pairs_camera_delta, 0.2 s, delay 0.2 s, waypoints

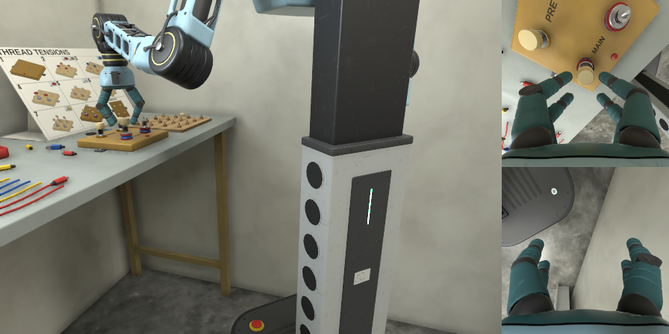R 363 191 1155, -7 86 50, 0 -50 87, 112, tips 19 -66 131, 19 66 131, -19 66 131, -19 -66 131. L -334 -126 889, 1 95 32, 97 -8 21, 35, tips 18 26 131, 19 -26 131, -19 -26 131, -19 26 131. Base. Camera 1076, -1 -95 -31

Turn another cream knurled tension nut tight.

R: position x=+0 y=+0 z=+0 rotation rx=-0.3 ry=-0.2 rz=+0.7 thumb thumb_x=+0 thumb_y=+0 thumb_z=+0 index index_x=+0 index_y=+0 index_z=+0 middle middle_x=+0 middle_y=+0 middle_z=+0 ring ring_x=+0 ring_y=+0 ring_z=+0 | L: position x=+14 y=-4 z=+11 rotation rx=-1.0 ry=-55.1 rz=-18.0 grip=-1 thumb thumb_x=+0 thumb_y=-1 thumb_z=+0 index index_x=+0 index_y=+0 index_z=+0 middle middle_x=+0 middle_y=-1 middle_z=+0 ring ring_x=+0 ring_y=-1 ring_z=+0 | base forward=+0 left=+0 turn_left=+0.0
